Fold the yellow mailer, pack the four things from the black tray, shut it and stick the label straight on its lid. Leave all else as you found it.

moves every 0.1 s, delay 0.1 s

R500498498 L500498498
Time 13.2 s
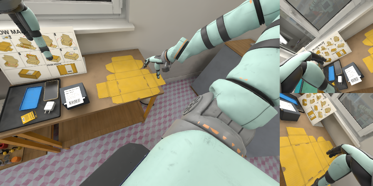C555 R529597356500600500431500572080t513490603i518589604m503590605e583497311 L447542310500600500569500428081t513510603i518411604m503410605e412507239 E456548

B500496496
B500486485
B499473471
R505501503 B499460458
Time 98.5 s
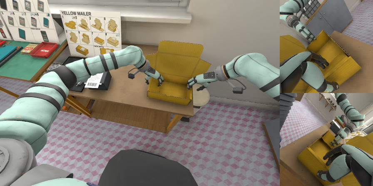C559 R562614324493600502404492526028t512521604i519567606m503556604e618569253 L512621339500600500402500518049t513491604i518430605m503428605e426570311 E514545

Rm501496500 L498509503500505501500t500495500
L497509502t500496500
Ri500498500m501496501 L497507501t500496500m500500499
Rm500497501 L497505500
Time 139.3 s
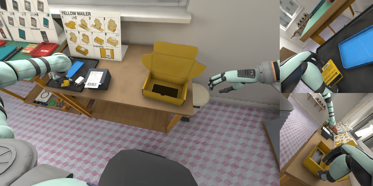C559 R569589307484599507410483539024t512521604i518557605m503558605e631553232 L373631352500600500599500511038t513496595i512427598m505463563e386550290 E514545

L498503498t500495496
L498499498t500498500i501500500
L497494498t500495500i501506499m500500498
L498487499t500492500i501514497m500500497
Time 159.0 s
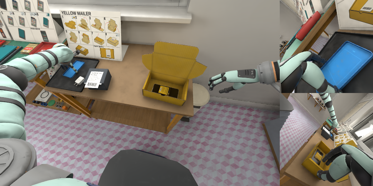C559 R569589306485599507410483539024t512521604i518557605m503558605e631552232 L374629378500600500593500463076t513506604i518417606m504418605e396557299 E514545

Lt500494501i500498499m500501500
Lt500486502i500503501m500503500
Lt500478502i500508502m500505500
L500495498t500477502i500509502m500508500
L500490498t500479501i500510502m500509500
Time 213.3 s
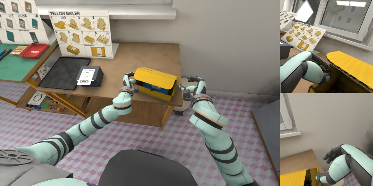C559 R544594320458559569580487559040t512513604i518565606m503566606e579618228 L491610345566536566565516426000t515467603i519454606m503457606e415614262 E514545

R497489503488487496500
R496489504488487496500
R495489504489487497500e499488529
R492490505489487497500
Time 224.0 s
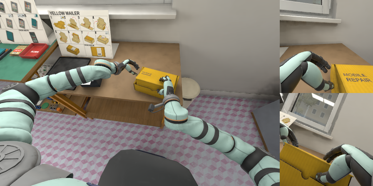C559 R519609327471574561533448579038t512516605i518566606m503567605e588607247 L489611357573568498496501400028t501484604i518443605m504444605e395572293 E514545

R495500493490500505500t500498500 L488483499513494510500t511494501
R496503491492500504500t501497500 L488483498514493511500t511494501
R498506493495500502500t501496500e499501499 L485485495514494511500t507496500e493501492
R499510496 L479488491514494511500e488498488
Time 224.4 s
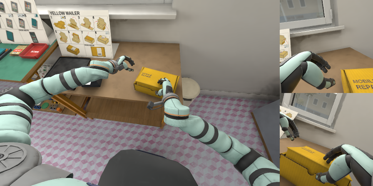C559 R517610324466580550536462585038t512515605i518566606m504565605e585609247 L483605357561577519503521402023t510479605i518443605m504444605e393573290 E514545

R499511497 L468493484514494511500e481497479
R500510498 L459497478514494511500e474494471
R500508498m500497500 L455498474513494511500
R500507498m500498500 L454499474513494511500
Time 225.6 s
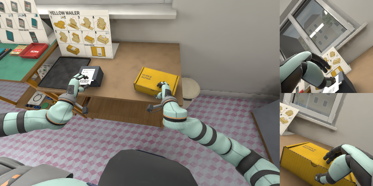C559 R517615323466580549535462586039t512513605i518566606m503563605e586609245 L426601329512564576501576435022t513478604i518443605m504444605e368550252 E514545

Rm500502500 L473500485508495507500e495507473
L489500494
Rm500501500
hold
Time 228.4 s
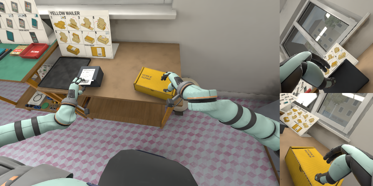C559 R523602324466588532494464593040t512513605i518566606m503566606e605588255 L417613336502557582498582443026t512480604i518441605m504442605e369565247 E514545

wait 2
Lt500496500i500505500m500505500
hold
Lt500496500i500506500m500505500
Lt500496500i500506500m500505500
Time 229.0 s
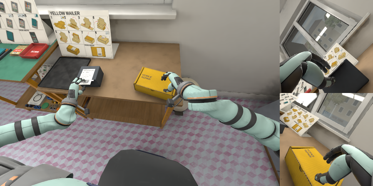C559 R524602324466588532494464593040t512513605i518566606m503566606e605588255 L417613336502557582498582443020t513477604i518444606m504445605e369565247 E514545

Li500506500m500505500
Lt500497500i500506500m500505500
Lt500497501i500506500m500505500
Lt500496500i500506500m500505500
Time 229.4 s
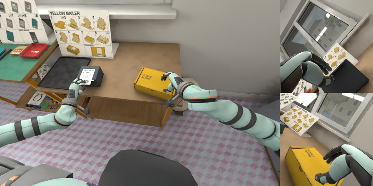C559 R524602324466588532494464593040t512513605i518566606m503566606e605588255 L417613336502557582498582443010t513474604i518451606m504451605e369565247 E514545

Lt500496500i500506500m500505500
Lt500494500m500505500
R504498500500496498500 L500495498i500502499
R509496503499489495500 L500490497t500493499m500501499
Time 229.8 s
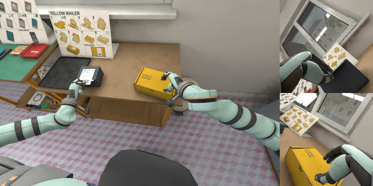C559 R524602324466588532494464593040t512513605i518566606m503566606e605588255 L417613336502557582498582443002t513471605i518457606m504456606e369565247 E514545

R513494505498485493500 L500486495t500492497i499506498m500502498
R515493505498484492500 L500485494t501487495i499510496m500504497
R515493504498483492500 L500481492t501483493i498513494m500506497e497482501
R515493504498483492500 L500475493i499511495e497476503
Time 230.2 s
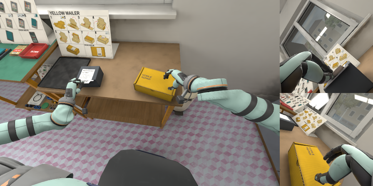C559 R528601325470592524471467590040t512513605i518566606m503566606e612576256 L417608334503558582498582442000t513468605i518459605m503457605e367560246 E514545

R515493505498483493500 L500470493m501506497e498470504
R515493505497483493500e505480502 L501468493e498472497
R515492505498484492500e503470506 L500467493t503484493i500511495e498477490
R515494504498484492500e502468508 L500467492m500505498e499479488
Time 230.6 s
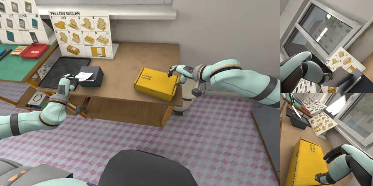C558 R535599328476596513446475580040t512513605i518566606m503566606e617563258 L417596332503558582498582442000t511467604i515460605m504458605e366547246 E514545

R515493505498484492500e499480507 L500474493e500484490
R514494504498483492500 L500487496
R513493504498483492500
R513493505498483492500
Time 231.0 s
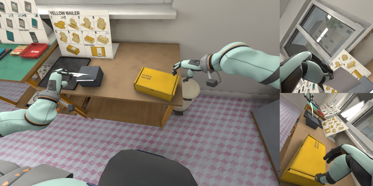C559 R542596330486599506425485564040t512513605i518566606m503566606e617553261 L417586330503558582498582442000t512468604i518461605m504458605e366540241 E514545

R513494504498483492500
R513493504498483492500
R510495502499487493500
R505497500
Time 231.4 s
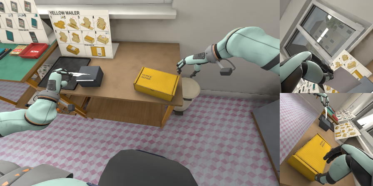C559 R548594332497600501410497543040t512513605i518566606m503566606e614551265 L417586329502557582498582443000t512468604i518461605m504458605e366540241 E514545

R502498499500499499500
hold
hold
L522497505500503498500
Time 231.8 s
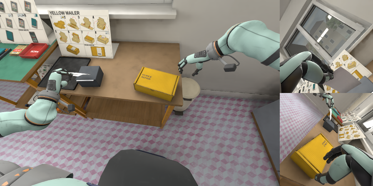C559 R549593332500600500407500538040t512513605i518566606m503566606e613550266 L417586329502557582498582443000t512468604i518461605m504458605e366540241 E514545

L544496510500506497500t504483494i498510496
L550495511499506498500
L551495511499507497500
L551495510499508497500
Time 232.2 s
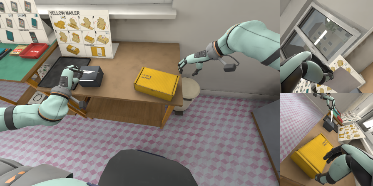C559 R549594332500600500407500538040t512513605i518566606m503566606e613550266 L432586333509557581497582443000t512468604i516461604m504458605e368547253 E514545

L552495510499508497500e517549529
L553495510499509496500e522544532
L553496510499509496500e527540533
L553497507499507497500e532538533
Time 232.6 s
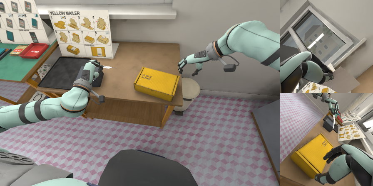C559 R549593332500600501408500538040t512513605i518566606m503566606e613550266 L455584339520557579495582442000t512468605i516461604m504459605e375569265 E514545

L553497504499506498500
L554498498
L554500494500502499500e550537525
L554500492e553532523
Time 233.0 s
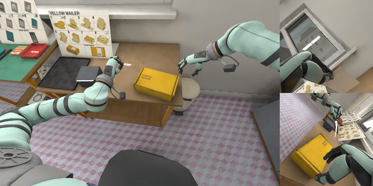C559 R549594332500600500407500538040t512513605i518566606m503566606e613550266 L478584341528557577493581442000t512468605i516461604m504459605e391587278 E514545

L554500491e555528518
R500499499 L553501490e556524514
L551501490e553517510
L543509492
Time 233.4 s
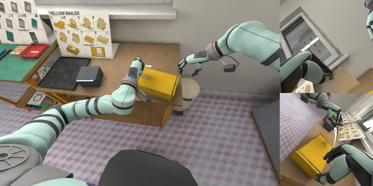C559 R549594332500600500407500538040t512513605i518566606m503566606e613550265 L502585338528557577493581442000t512468605i516461604m504459605e416600286 E514545

L532515495500501500500
L516510497
hold
L499499499
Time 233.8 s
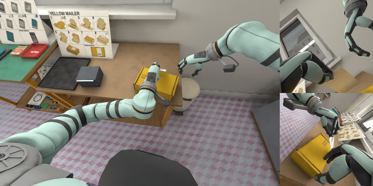C559 R549594332500600500407500538040t512513605i518566606m503566606e612550266 L516590336529557577493581442000t512468605i516461604m504459605e430605287 E514545

hold
hold
hold
L498499500
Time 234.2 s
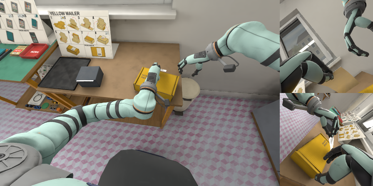C559 R549594332500600500407500538040t512513605i518566606m503566606e613550266 L516590336529557577493581442000t512468605i516461604m504459605e430605287 E514545

hold
Lt504482492i501509496m500503498
hold
hold
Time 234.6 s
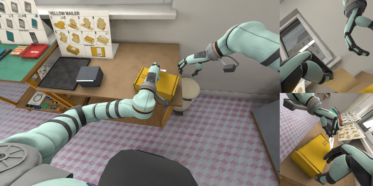C559 R549594332500600500407500538040t512513605i518566606m503566606e613550266 L516590336529557577493581442000t512468605i515461604m503459605e429604287 E514545

L498501499500502500500
L498505500500503500500
L498507500500502500500
L499508499
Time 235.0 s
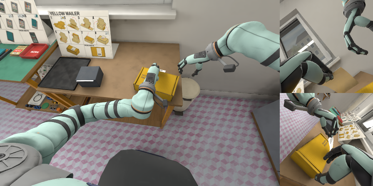C559 R549594332500600500407500538040t512513605i518566606m503566606e613550266 L516592336531557576491581442000t511468604i515461604m503459604e427604287 E514545

L499509497501501500500e496499500
L498511494502501499500e495500498
L496515491503500498500e494504493
R496500501 L495520488504500498500e493506489
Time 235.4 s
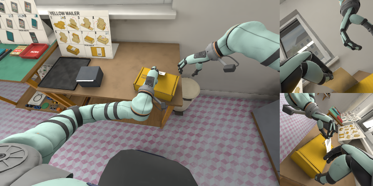C559 R549594332500600500407500538040t512513605i518566606m503566606e613550266 L515596335532556576491582443000t511468604i515461604m503459604e425604286 E514545

R481506510 L494521487504500499500e493507489
R464512520 L494520488504500499500e494506489
R456515525 L495519492504500498500e496505491
R456516525 L497515494504500498500e498503493
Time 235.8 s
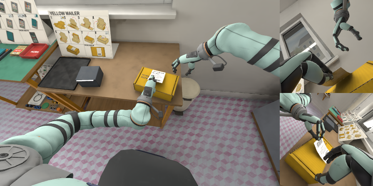C559 R541597337500600500407500538040t512513605i518566606m503566606e606552272 L513606330533551580493585449000t511468604i515461604m503459604e422607281 E514545

R459518522 L499508495e500502496
R465519518
R477521511
R488521504
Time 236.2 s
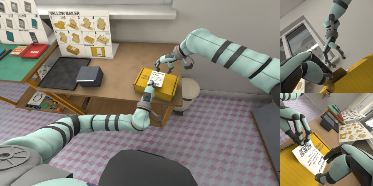C559 R524606347500600499407500538040t512513605i518566606m503566606e588558282 L513610328534547581495587452000t511468604i515461604m503459604e422608278 E514545

R496517501 L500499499
R499511499
hold
R501505499 Lt504481493i501510496m500503500
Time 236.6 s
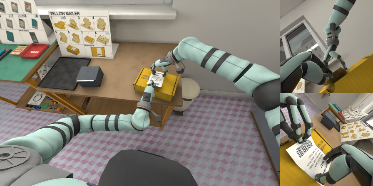C558 R521613349500600501407500538040t512513605i518565606m503565605e584562283 L513610329534547581494587452000t511468604i515461604m503459604e422608278 E514545

Rm501501500
R501504499t501501500 Li500509496m500503499
Lt502486495i498504498m500502499
Rm500502501 Lt500495498i497501499m500501499
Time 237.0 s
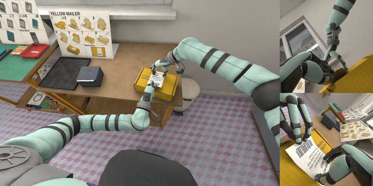C558 R521613350500600501407500538040t512512604i518565605m504565605e584562283 L513611329534547581495587452000t512468605i521462604m503459606e422608279 E514545

Lt500501500i498500500m500499500
Lt500502500i499500500
Lt500502500i500499501m500498500
Rm500502501 L500498500t500502500i500498501m500497500
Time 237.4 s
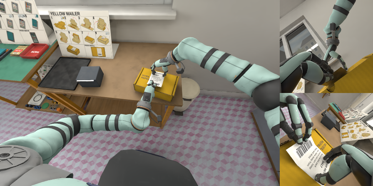C558 R521613349500600501407500538040t512512604i518566605m504565605e584562283 L513610329534547581494587452000t512470605i519460605m503457606e422608279 E514545

Rt501502500 Lt501505500i500493501m500492500
Lt501510500i500489501m500490500
Ri500500499 Lt502510499i499491500m501492500
Rm500503501 Lt502508499i499489500
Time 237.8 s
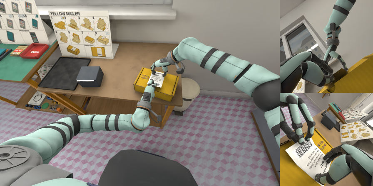C558 R521613349500600501407500538040t512513604i518566606m504565605e584562283 L513610329534547581494587452009t511475605i519455606m503451605e422608279 E514545

Li499494499
Lt502502500
Ri500500501 L500498497t502502500
Rm499503502 L498497494t502501500
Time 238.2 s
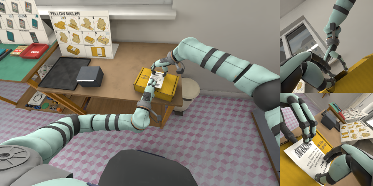C558 R521613349500600501407500538040t513513604i518565605m504565605e584562283 L513610329534547581494587452022t512481604i518446605m504446605e422608279 E514545

L496495491t502500500
L494494487t500498501
Rt501502501 L492494484t499496501
L485490486t499494501
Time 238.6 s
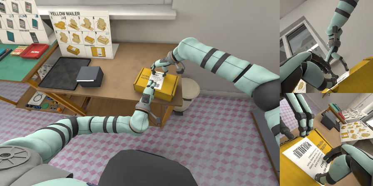C558 R521613349500600501407499538040t512513604i518565606m504565605e584562283 L511609325534547581494587451023t514481604i518446605m504446605e420609277 E514545

L477487489t499495500e478493497
L467484495e468486499
L460482501e461479498
Rt502501500 L460481508496500503500e460471501
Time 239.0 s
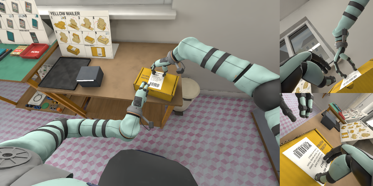C558 R521613349500600501407500538039t512513605i518565606m503565606e584562283 L501603320534548581494587451017t513476605i518446605m504446605e410606275 E514545

Rm499504501 L462482514492501506500t500499500e461464505
Rt502501499 L465484518489502508500e463457509
L468485520487502509500e466456506
L471485520487503509500e476486481
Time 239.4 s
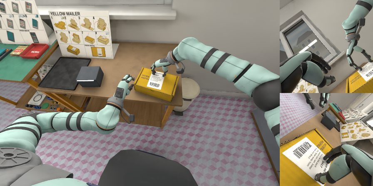C558 R521613350500600501407500538039t512513605i518565606m503565605e584562283 L484597326532559574486580442016t513475605i518446605m504446605e392590276 E514545

L470485519488503509500e485509465
Rt501502500m500505501 L467485520488502509500e482487483
L468486521488502509500
L480490514492501506500
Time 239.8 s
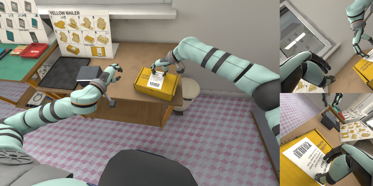C559 R521613349500600501407499538039t513513604i518565606m503565605e584562283 L470591334526576559473565429016t513475605i518446605m504446605e382582268 E514545

L493495505497500502500
L499498501
hold
Ri499500499
